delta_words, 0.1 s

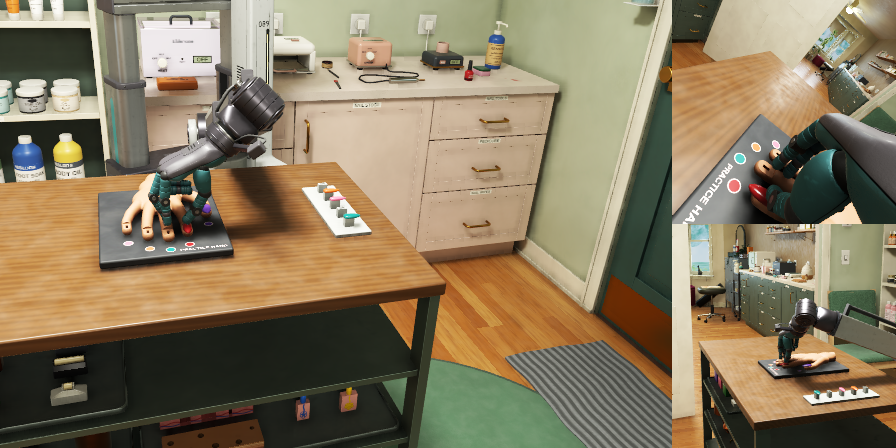R -236 470 967, -13 99 -7, -93 -15 -33, 17, tips 16 33 121, 24 66 123, 6 66 123, -9 31 78, -18 32 70. Camera 524, 3 44 90, 100 -6 0

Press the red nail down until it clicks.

R right 7 up 9 away 2 ccw 7 open 13t498488503i500502500m500501500r500500500l500500501
